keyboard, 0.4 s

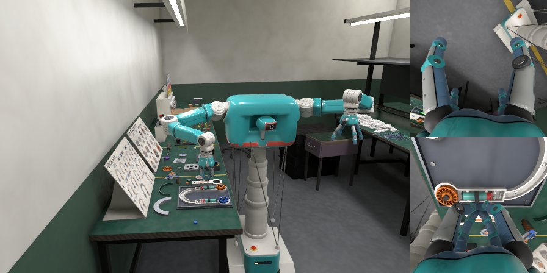R -6 640 1324, -1 100 0, -74 -1 67, 2, tips 0 -8 123, 6 0 123, 0 7 123, -7 0 122. L 715 444 1356, 0 100 0, -100 0 -4, 126, tips 0 73 123, 73 0 123, 0 -73 123, -73 0 123. Base. Camera 1516, -1 30 96, 100 2 0

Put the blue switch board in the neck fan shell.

R> a66 r17 w48 q8 z15 thumb 0 -4 1 index 7 0 2 middle 0 6 2 ring -6 0 2
